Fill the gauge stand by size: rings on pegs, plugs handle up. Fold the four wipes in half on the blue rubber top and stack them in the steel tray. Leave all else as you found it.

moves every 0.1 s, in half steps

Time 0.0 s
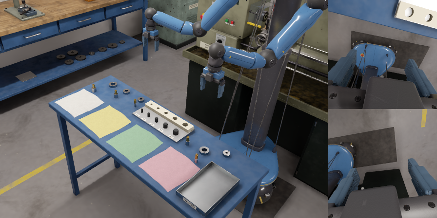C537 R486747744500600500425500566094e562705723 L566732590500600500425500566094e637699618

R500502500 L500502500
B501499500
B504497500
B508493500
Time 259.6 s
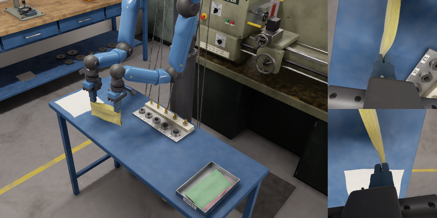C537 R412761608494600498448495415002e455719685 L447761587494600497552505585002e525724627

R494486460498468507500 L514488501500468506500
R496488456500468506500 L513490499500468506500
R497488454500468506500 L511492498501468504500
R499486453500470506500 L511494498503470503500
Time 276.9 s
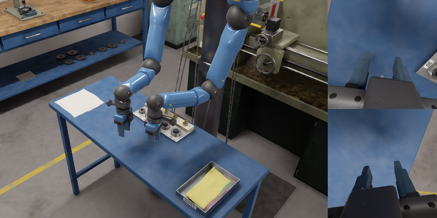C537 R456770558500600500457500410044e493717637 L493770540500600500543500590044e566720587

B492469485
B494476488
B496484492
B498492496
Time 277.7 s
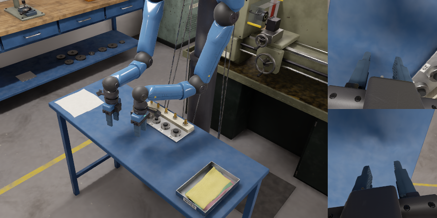C537 R440770577498600501451500413044e480717655 L476770556499600501549500587044e549720601

B506447474
B506443472
B505445472
B504452476
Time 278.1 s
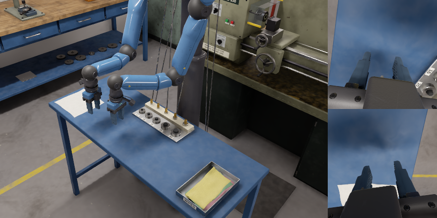C537 R410771604500600500444500417044e460717676 L444770581500600500556500583044e524720616

B504462481
B503475487
B501490494
hold
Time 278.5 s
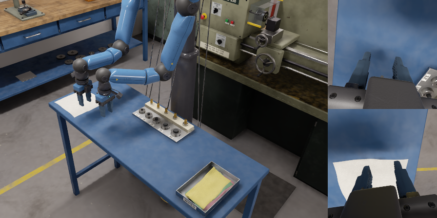C537 R399771618500600500441500420044e451717687 L432770593500600499560500580044e512720625

B500501500
B501498499
B501496498
B501495498
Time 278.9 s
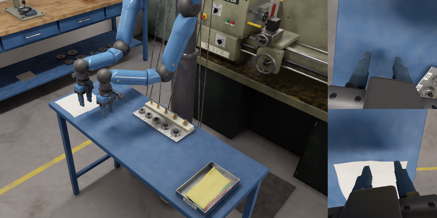C537 R400770616499600500440500420044e450717687 L433770592499600500560500580044e512720625

B500494497
B500493497
B501493497
B501493497
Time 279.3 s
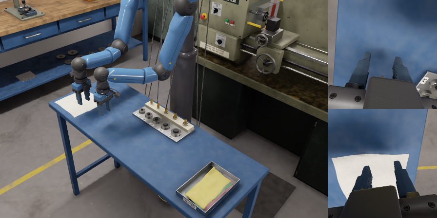C537 R396770621500600500440500420044e448717690 L429770595500600500560500580044e510720627

B501493496
B501492496
B501492496
B501491495
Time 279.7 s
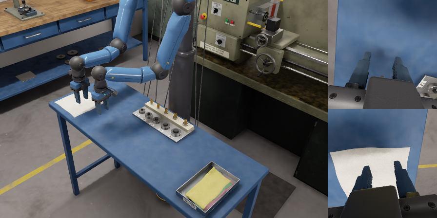C537 R393770624499600500439500421044e446717693 L425770599500600500561500579044e506720629

B501490495
B501490495
B501490495
B502490495
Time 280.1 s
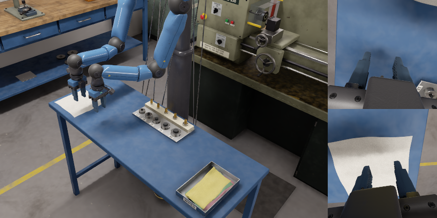C537 R389770629499600500437500422044e443717698 L421770603500600500563500578044e502720633

B502490495
B501490495
B501489495
B501489495
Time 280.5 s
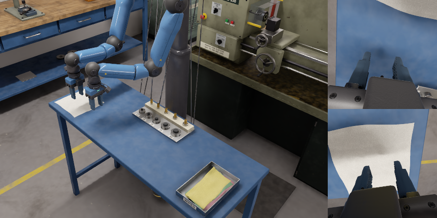C537 R384770635499600500436500423044e439717702 L416770608500600500564500577044e498720636

B501490495
B501491495
B502491495
B501491495
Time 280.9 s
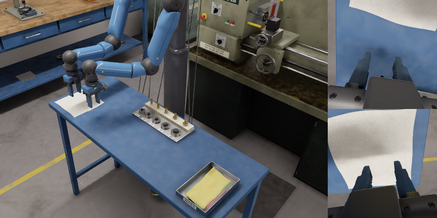C537 R380770640499600500435500424044e436717706 L411770613500600500565500576044e494720640

B501492496
B501493497
B501493497
B501493497
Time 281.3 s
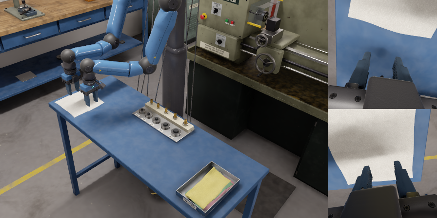C537 R377770644499600500434500425044e434717710 L408770617500600500566500575044e491720642

B501494497
B500495497
B500496498
B500497499
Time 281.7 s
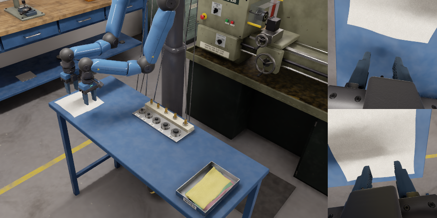C537 R375771647500600500434500425044e433717712 L406770619500600500567500575044e489720644

B501498499
hold
hold
L504500502 B499505503
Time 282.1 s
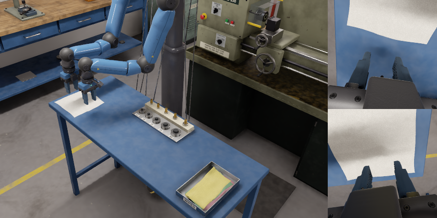C537 R375770647499600500433500425044e432717713 L405770620500600500567500574044e488720645

B497511506
L506500500
hold
hold
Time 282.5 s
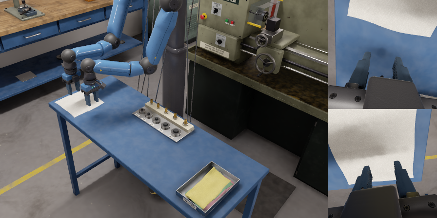C537 R378770643499600501434500425044e435717710 L409769616499600500566500575044e491720643

hold
hold
hold
hold
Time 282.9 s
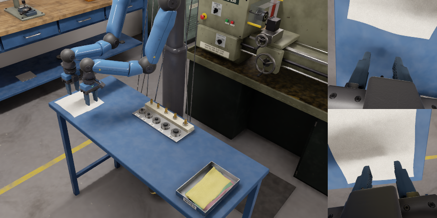C537 R377771645500600500434500425044e434717710 L408770617500600500566500575044e491720643

hold
hold
hold
L501500504
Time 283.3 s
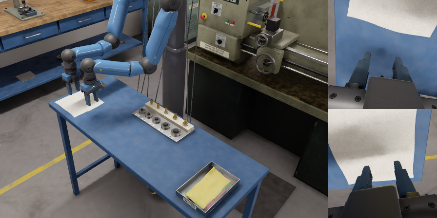C537 R378770644499600500434500425044e435717710 L409769616499600500566500575044e491720643

hold
hold
hold
hold
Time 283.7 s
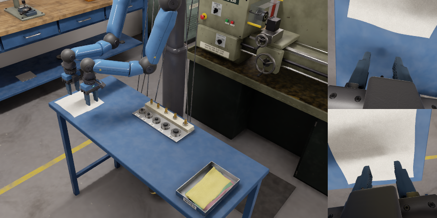C537 R377770644500600500434500425044e434717710 L409769617500600500566500575044e491720643

R497492503 L499502508
R491492511 L493502514
R484494522498502501500 L486502523500502500500
R481494530498504501500 L478502533500504500500
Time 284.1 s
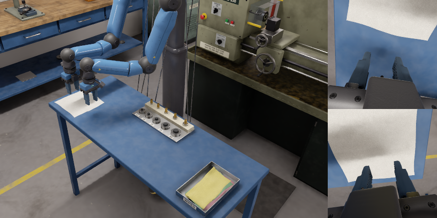C537 R376770647500600500434500425044e434717711 L407769619500600500566500575044e490720643

R479494534497504503500 L476504537500504500500
R478494535497504503500 L476504537500504500500
R476494534498504501500 L478504535500504500500
R479494531 L478502533
